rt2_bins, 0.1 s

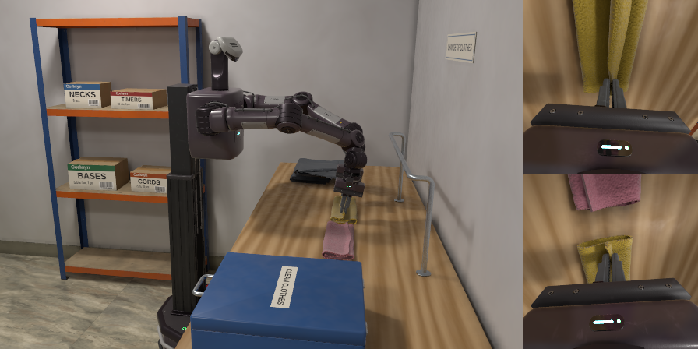R 582 -125 47, -18 0 -98, -98 0 18, 4. L 582 99 46, -17 1 -99, -99 0 17, 4. Base. Camera 596 -1942 674, -18 95 -26, 98 18 0

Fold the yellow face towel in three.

0 131 128 125 128 128 128 251 130 128 125 128 128 128 253 128 128 128
